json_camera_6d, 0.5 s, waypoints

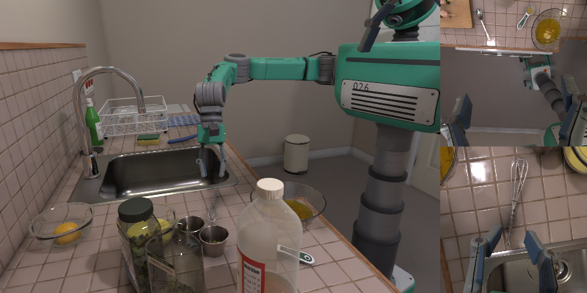R -21 73 787, 2 100 1, -99 2 12, 36. L 283 -144 434, 3 94 35, -49 -29 83, 116. Base. Camera 1327, -3 -94 -35
{"right": {"position": [-0.021, 0.073, 0.787], "rotation": [-0.125, 0.016, -0.992, -0.992, 0.021, 0.125], "gripper": 0.036}, "left": {"position": [0.283, -0.144, 0.434], "rotation": [-0.873, 0.197, -0.446, -0.486, -0.288, 0.825], "gripper": 0.116}, "base": [0.000, 0.000, 0.000]}

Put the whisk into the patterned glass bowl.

{"right": {"position": [-0.014, 0.103, 0.776], "rotation": [-0.067, 0.013, -0.998, -0.998, 0.015, 0.067], "gripper": 0.036}, "left": {"position": [0.283, -0.144, 0.433], "rotation": [-0.873, 0.197, -0.446, -0.486, -0.289, 0.825], "gripper": 0.116}, "base": [0.000, 0.000, 0.000]}
